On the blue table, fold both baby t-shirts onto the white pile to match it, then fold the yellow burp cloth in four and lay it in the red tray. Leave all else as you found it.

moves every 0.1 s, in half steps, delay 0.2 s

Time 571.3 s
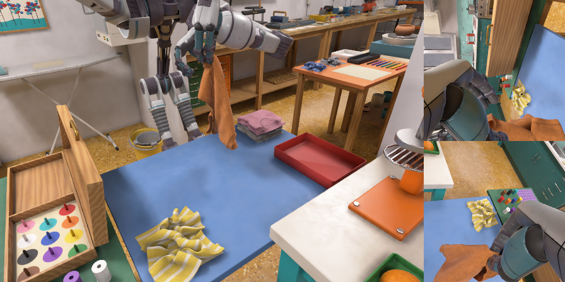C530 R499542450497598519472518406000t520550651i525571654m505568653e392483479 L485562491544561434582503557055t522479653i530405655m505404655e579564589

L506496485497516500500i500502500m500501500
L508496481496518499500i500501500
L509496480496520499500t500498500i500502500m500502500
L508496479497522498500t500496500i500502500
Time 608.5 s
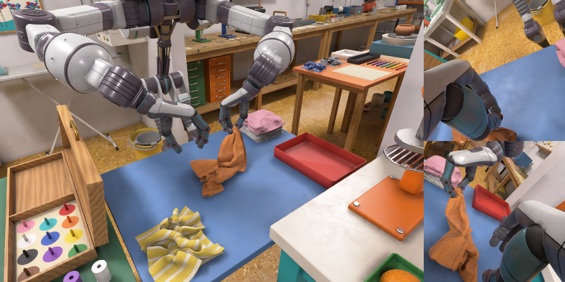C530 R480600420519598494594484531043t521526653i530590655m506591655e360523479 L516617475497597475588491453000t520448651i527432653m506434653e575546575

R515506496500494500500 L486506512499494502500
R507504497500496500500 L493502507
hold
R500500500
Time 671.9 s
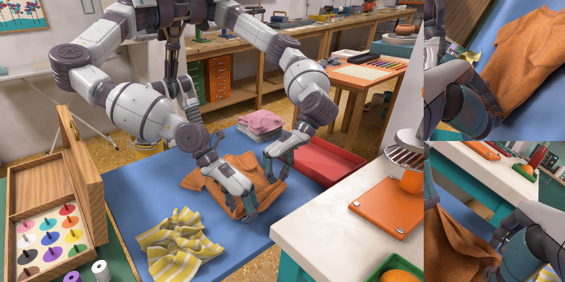C530 R517637387513599493570486430033t521531653i530585654m506585654e392547455 L549632416503596472598503521000t522447651i531433653m506434653e573561542

R511494471
R509490470500500500500t500499500e525488493
R506486477
R504480488t500498500i500501500m500501500
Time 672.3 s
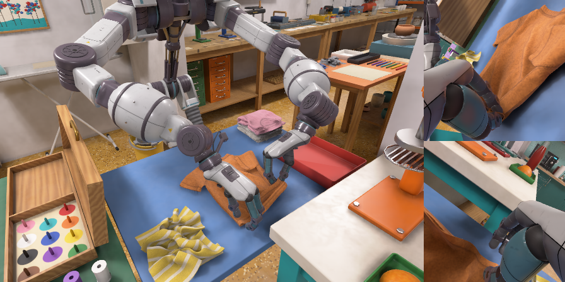C530 R519636382513599493570486430033t521531653i530585654m506585654e397547454 L549632416503596472598503521000t522447651i531433653m506434653e573561542

R498470496
R497462500i500502500m500502500
R497460500i500501500
R498464503t501498500i500501500m500502500
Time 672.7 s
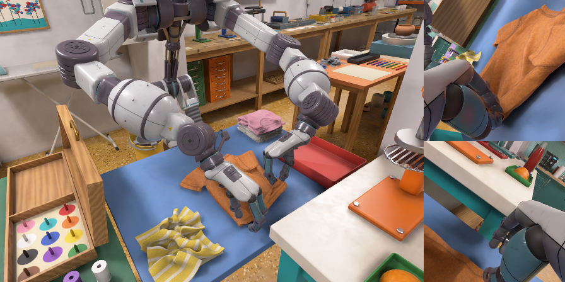C530 R520632378513599493570486430036t521530653i530586654m506586655e398544453 L549632416503596472598503521000t522447651i531433653m506434653e573561542

R497470508503502500500i500501500
R495476511503504500500e487482498
R492480519504506501500i500501500m500501500
R489480526504506501500t500499500i500501500m500501500
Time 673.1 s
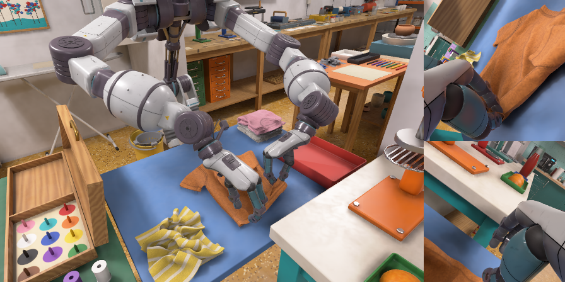C530 R519625379513599492570485430038t521529653i530587654m506588655e395541453 L549632416503596472598503521000t522447651i531433653m506434653e573561542

R486480534503504500500i500501500
R485482538503504500500t500498500i500502500m500501500
R484486543504506501500
R485488546506506499500t500498500m500502500
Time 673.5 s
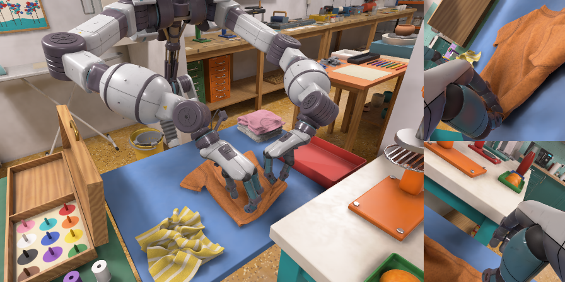C530 R517620383513599494567487427040t522528653i530589655m506589655e390538453 L549632416503596472598503521000t522447651i531433653m506434653e574561542

R487490547506504499500
R485490546504504501500i500501500e474490506
R487494542504506501500
R488498538504506501500
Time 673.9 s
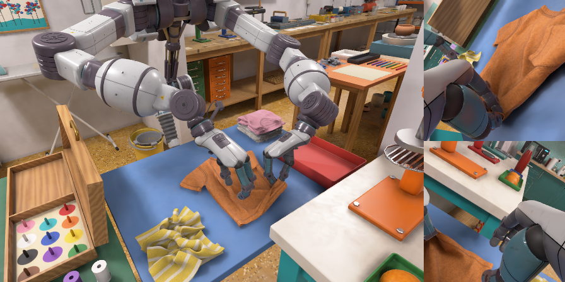C530 R514617394514599497563489423044t521526653i530590655m506591655e383538455 L549632416503596472598503521000t522447651i531433653m506434653e573561542

R491502537504508501500
R495500535504508501500
R495500535504508501500
R495500535504510501500
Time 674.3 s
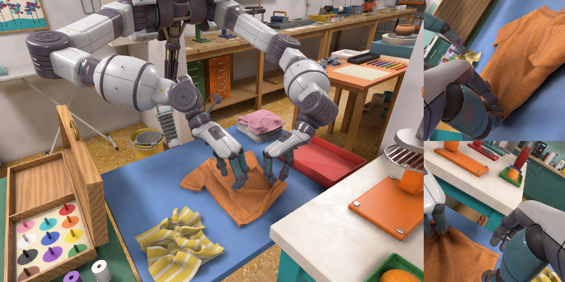C530 R511616403514599499559491420045t521525653i530591655m506591655e379537456 L549632416503596472598503521000t522447651i531433653m506434653e573561542

R496500537504510501500
R499500536504508501500
R499500533504508501500e497496500
R499500533504508501500
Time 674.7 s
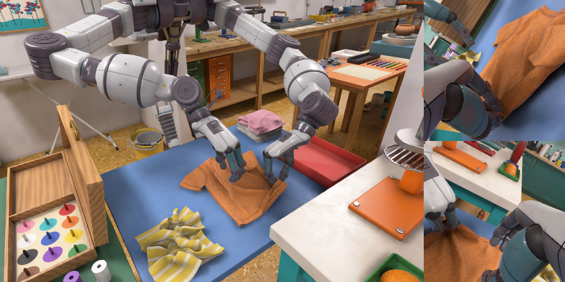C530 R510616410513599500554493416045t521525653i530591655m506591655e376538457 L549632416503596472598503521000t522447651i531433653m506434653e573561542

R500500532503508502500
R500502532502508501500
R501500530503506500500
R502500528504506501500
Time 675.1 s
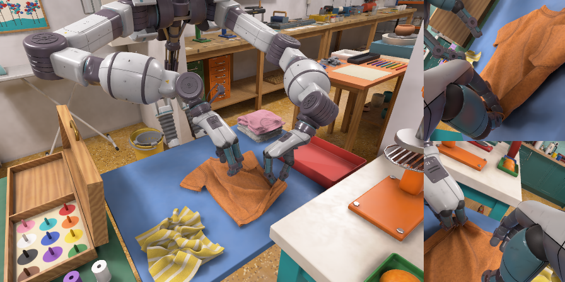C530 R510616418513599503548496413045t521525653i530591655m506591655e376538457 L549632416503596472598503521000t522447651i531433653m506434653e573561542

R502500526504506501500
R502502526502506501500
R501502523502506501500
R502500521502504501500
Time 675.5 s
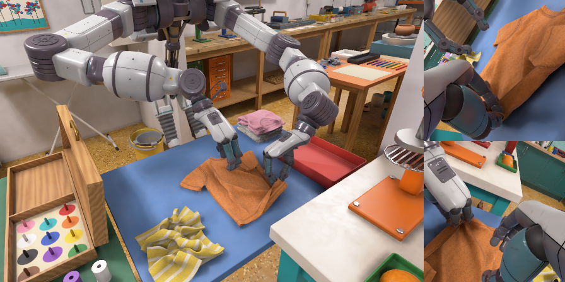C530 R510616424514599504544498410045t521525653i530591655m506591655e376539457 L549632416503596472598503521000t522447651i531433653m506434653e573561542

R502500518502504501500
R503500517503504500500
hold
R500500503
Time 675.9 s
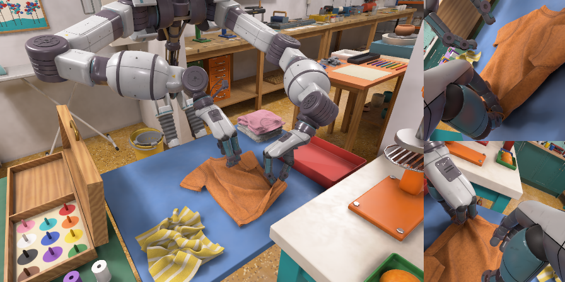C530 R510616429513599504541499409045t521525653i530591655m506591655e377540457 L549632416503596472598503521000t522447651i531433653m506434653e573561542

hold
hold
R504500512497498500500e504496498
R509500526494496501500e510498497
R515504538493496503500e515504496
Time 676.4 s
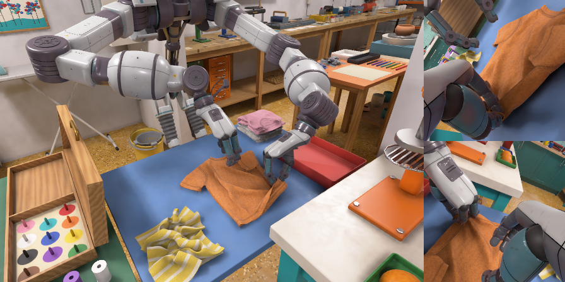C530 R510616430514599505540499408045t521525653i530591655m506591655e377541457 L549632416503596472598503521000t522447651i531433653m506434653e573561542

R518508544493496503500i500499500e521508495
R520510548492494504500
R523512548490494503500
R523516548490494503500
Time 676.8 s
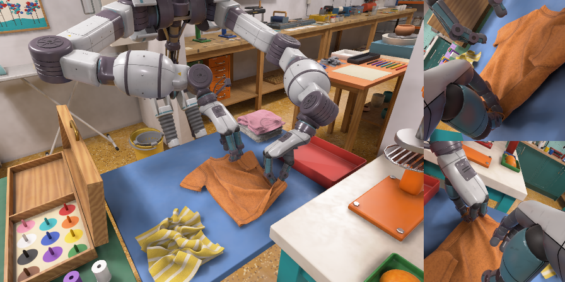C530 R513617437512599501542496409045t521525653i530591655m506591655e380541456 L549632416503596472598503521000t522447651i531433653m506434653e573561542

R522520545490494503500
R522522542490494503500m500499500
R521526537493494503500e534516497
R520530531
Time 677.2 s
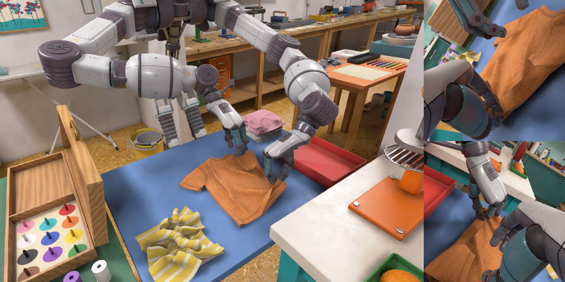C530 R517619446511599495546491412045t521525653i530590655m506591655e386545456 L549632416503596472598503521000t522447651i531433653m506434653e573561542

R519530525
R515530520
R511524512
R505514506
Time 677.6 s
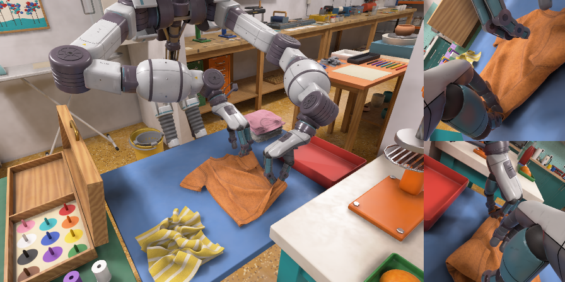C530 R522626454509599492549488414044t521525653i530590655m506590655e392549455 L549632416503596472598503521000t522447651i531433653m506434653e573561542

hold
hold
R500502500
R500506500
R500510500
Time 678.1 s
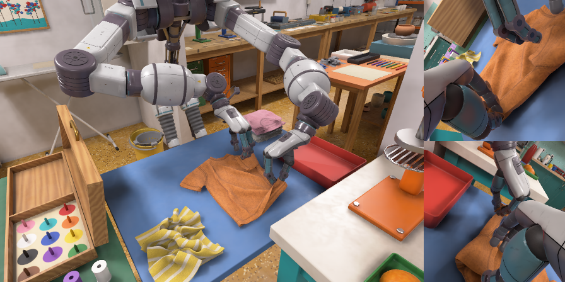C530 R523629456510599492549488414044t521525653i530590655m506590655e394552456 L549632416503596472598503521000t522447651i531433653m506434653e573561542

R500512500
R500512500
R500510500
R500510500
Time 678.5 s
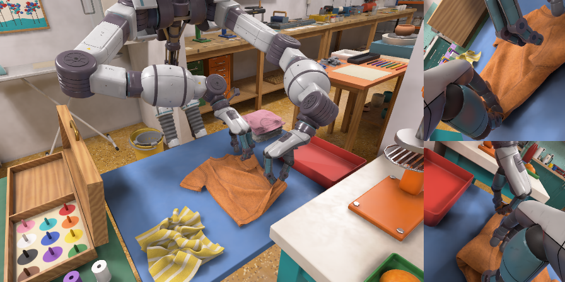C530 R523631456509599492549488414044t521525653i530590655m506590655e394553456 L549632416503596472598503521000t522447651i531433653m506434653e573561542

R502512501e506500499
R500512500
R500510500
R500512500500502500500
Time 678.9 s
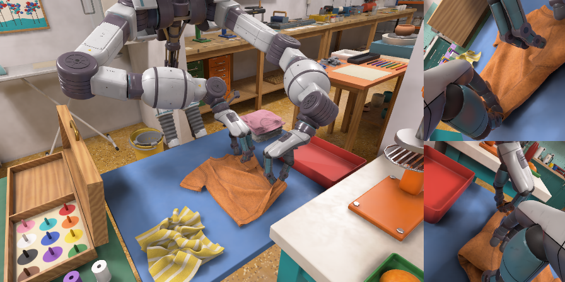C530 R523633456509599492549488414044t521525653i530590655m506590655e394554456 L549632416503596472598503521000t522447651i531433653m506434653e573561542

R500512500
R500512500
R500512500
R500512500
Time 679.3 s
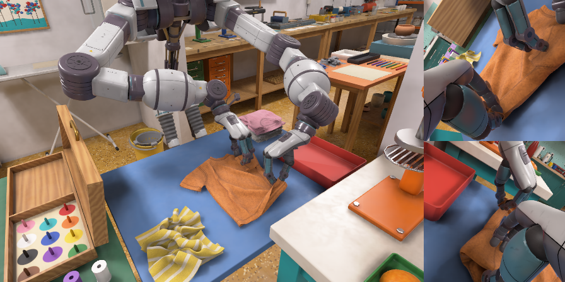C530 R523636456510599492548488413044t521525653i530590655m506590655e395555456 L549632416503596472598503521000t522447651i531433653m506434653e573561542

R500512500
R499512502
R500500500t500501500
R500500500
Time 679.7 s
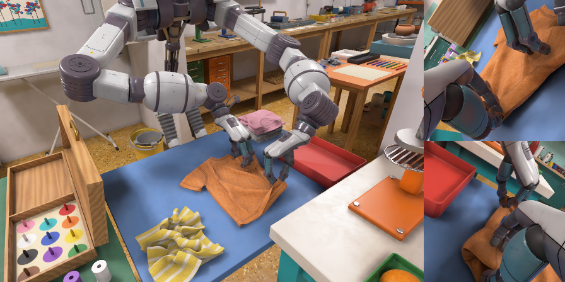C530 R523638456510599492548488413044t521525653i530590655m506590655e395556457 L549632416503596472598503521000t522447651i531433653m506434653e573561542

Rt500500501
hold
hold
hold
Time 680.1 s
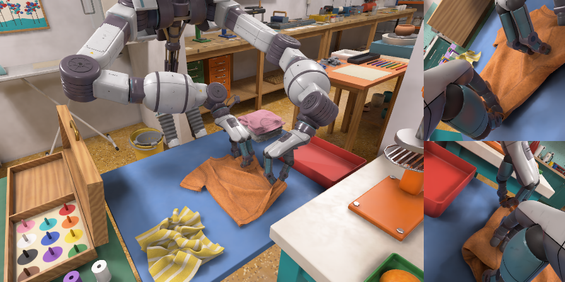C530 R523638456509599492548489413044t521526653i530590655m506590655e395556457 L549632416503596472598503521000t522447651i531433653m506434653e573561542

Rt501502500i500499500m500499500
R499502502498500499500t501503500
R498502503497500498500t501510498i500495499m500497499
R497504505497500498500t502520495i500488497m500493498
R497504505496500499500t503529491i500481495m501489497
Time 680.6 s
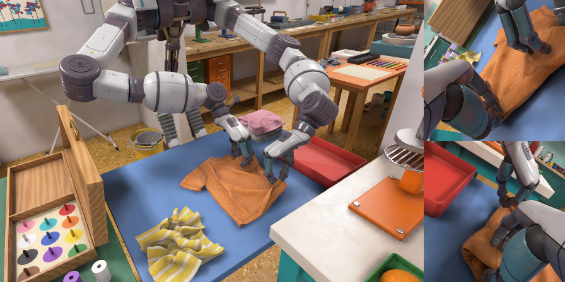C530 R523638456510599492548488413041t521527654i530590655m506589655e395556457 L549632416503596472598503521000t522447651i531433653m506434653e573561542

R498502503496500499500t503529490i500481495m501489497
R499502504497500498500t502520493i500486496m500491498
R497502505497500498500t501511497i499490498m500494499
R497504505497500498500t500509498i499490498m500496500
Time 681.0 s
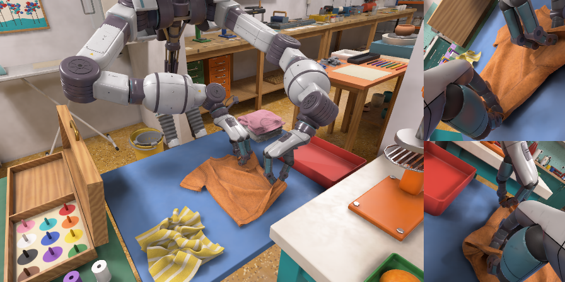C530 R523638457511599489548485414002t524554646i530573650m506579652e394557457 L549632416503596472598503521000t522447651i531433653m506435653e573561542

R497504505t500508498m500497501
R497504505498500499500t500504499i500491498
R498504503497500498500t500502500i500492498
R499504504497500498500t500501501i500493499m500499501
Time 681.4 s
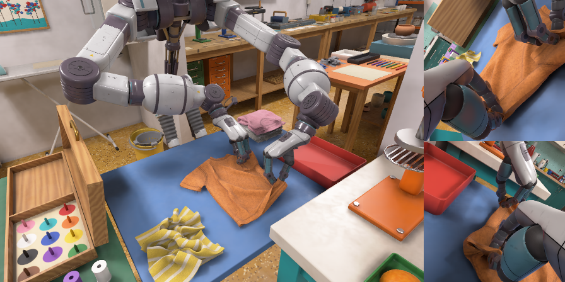C530 R522639458512598487548483414000t523555648i529574653m506573651e393559458 L549632416503596472598503521000t522447651i531433653m506435653e573561542

R498504506497500498500t500503500i500492498
R497504505t500505499i500492498m500498500
R497506505498500499500t501513494i500486495m500495498
R497506505497500498500t501515494i500485495m500494498
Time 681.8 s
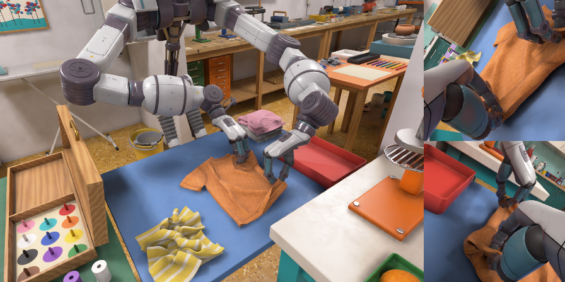C530 R522639459514598485548480414000t523553649i530573653m506572653e393560458 L549632416503596472598503521000t522447651i531433653m506434653e573561542

R497506505t502521490i499480492m500493497
R495504504498500499500t502522490
R495506504498500499500t503523489i499479491m500494498
R497506505497500498500
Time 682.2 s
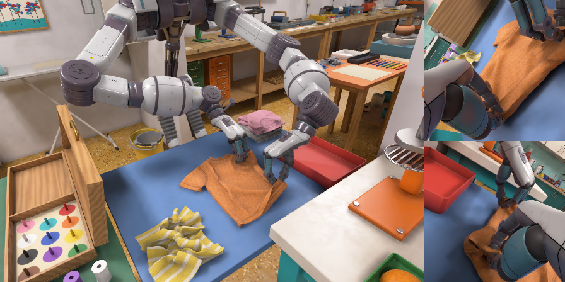C530 R521639459515597483547477415000t523555649i530573654m506568651e392561459 L549632416503596472598503521000t522447651i531433653m506434653e573561542

Ri500478491m501494498
hold
hold
R499504502t503523489
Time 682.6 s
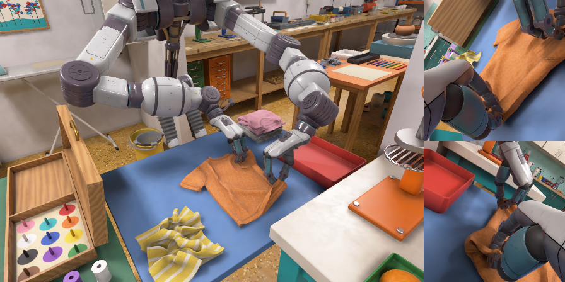C530 R521639460517597481547475415000t522555649i529573654m506567651e391562459 L549632416503596472598503521000t522447651i531433653m506434653e573561542

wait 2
Ri500477491
hold
Rm500494498
hold
Rt504524489
R498502499502500501500 L500500500500498500500
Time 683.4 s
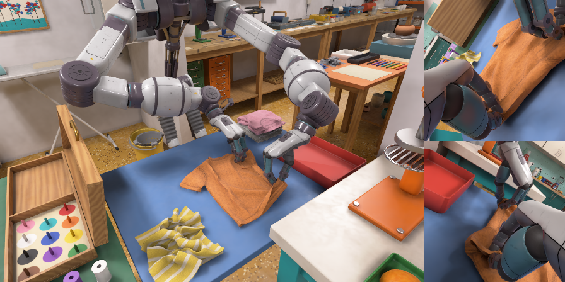C530 R521639460517597481547475415000t521555649i527573654m506567652e391562459 L549632416503596472598503521000t522447651i531433653m506434653e573561542

R498496496505500503500i502477491m501494498 L500498497500494503500
R497490493507498505500m501493497 L500498497501490506500
R499482492508498506500t504525488i501476490 L500496497501486508500
R497478493508498506500 L500496497500484510500
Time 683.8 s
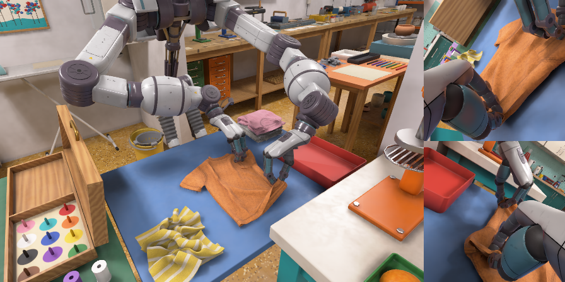C530 R521639460515597483548478415000t523555650i530573654m506567652e391561459 L549632416502596473597505524000t522447651i531433653m506434653e574561542

R499476494508498506500 L501496496500484510500
R499478494508496506500m500493497 L500498497501486508500
R499482494508496506500 L498498496500488507500
R498488496 L498500499499490504500
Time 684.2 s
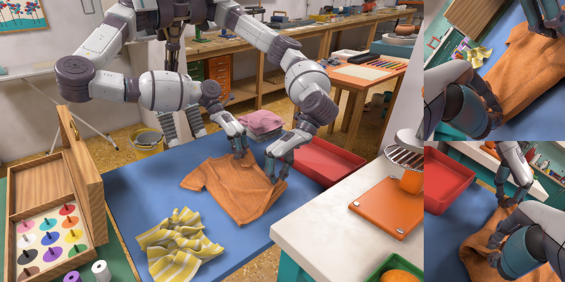C530 R520634459512599489550484415000t523556650i534571654m506566652e390557458 L549631415499596474593511535000t522447651i531433653m506434653e575562544

Re502488497
R500498500502500501500
L501500498499500502500
hold
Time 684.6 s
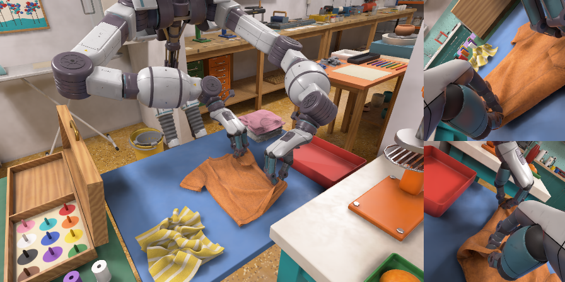C530 R520632458510599492551488415000t523556650i534571654m506566652e390554457 L548631415498596474591513540000t522447651i531433653m506434653e577563546

Ri495478491 L500500500
hold
hold
Ri500477490
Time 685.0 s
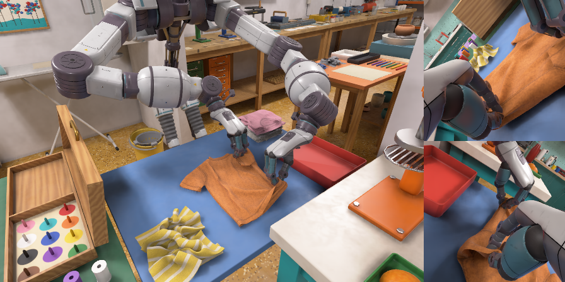C530 R520632458509599492552489415000t521556650i531571654m506566652e390553457 L548631415497596473591514540000t522447651i531433653m506434653e576564546

Rt506525489i501476490
hold
Rt504525488m501492496
Rt504525488m501491496
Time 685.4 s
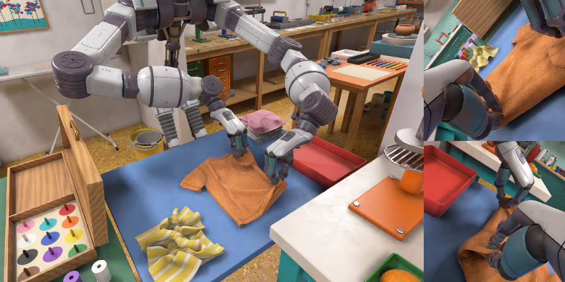C530 R520632458509599492552489415000t522556650i533570654m506567653e390553457 L548631415497596473591514540000t522447651i531433653m506434653e577564546

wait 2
R498498499 L500500497502496501500
R497494498500498503500 L500498497502492504500
R498492496500496503500 L498498496501490506500
R498492496502494501500 L498498496501488506500
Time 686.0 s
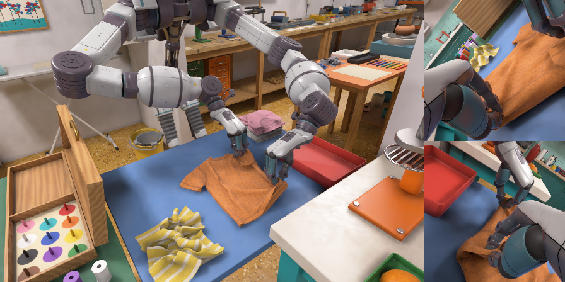C530 R520632458509599492552489415000t522557650i534569654m506567653e390553457 L548631414497596474590514542000t522447651i531433653m506434653e576564546

R496492495502494501500 L496498495503486507500
R496488495500494503500 L496498495503486507500
R495490497502494504500 L497498493501484508500
R496490495502494504500 L497498493503482510500e508498506
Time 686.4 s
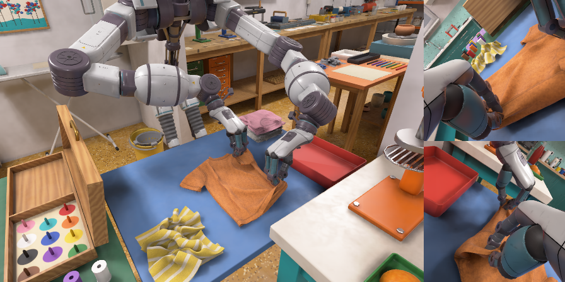C530 R519630457508599493555490417000t522557650i534569654m506567653e389551456 L548630414495597475586517549000t522447651i531433653m506434653e577564547

R495490494502492504500 L497498493503482510500
R494490491502492501500 L497498493503482510500
R491492491503492502500 L497500493503480510500
R491492491502492504500 L496498492503480510500
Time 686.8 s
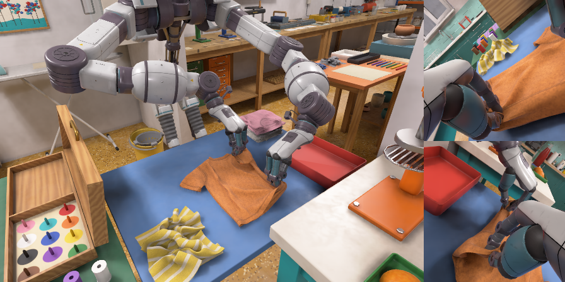C530 R518628456505600495560493420000t522557650i535569654m506567653e387549456 L547629412491597476576522561000t522447651i531433653m506434653e578564548

R493492490502492504500 L496498492503480510500
R493496490502492504500 L497500493503478510500
R491498489502490504500 L497500493504476512500
R489500488502488504500 L497500490504476512500
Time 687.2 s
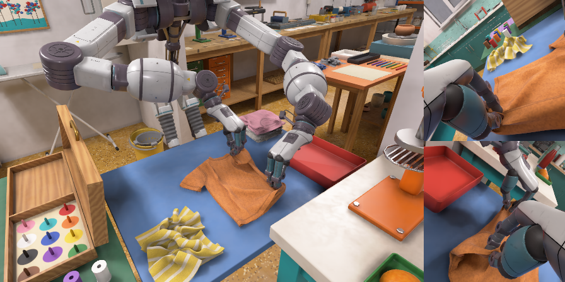C530 R516626454503600496564495424000t522557650i535569654m506567653e385546456 L546629410488597478565525572000t522447651i531433653m506434653e579565549

R488500486503488502500e486480500 L494502491505478511500e507490500
R489500485503488502500 L494502491506478509500
R489500485502488504500 L495500489506476509500
R486502485502486504500 L495502489505476511500
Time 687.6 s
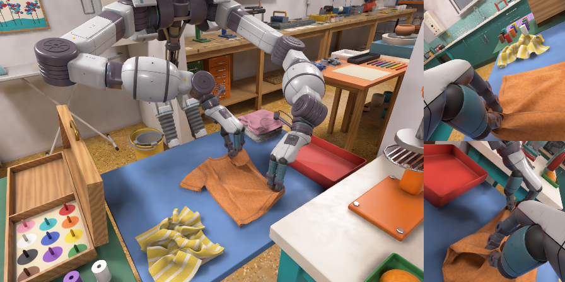C530 R513626451501600498571498429000t522557650i535569654m506567653e382543456 L545630409483596479549527583000t522447651i531433653m506434653e581564550

R485502482502486504500 L496502492505478511500
R485502482502488504500 L496502492505478511500
R488502486505488503500 L497502490504476508500
R488504486503488502500 L497504490504478508500
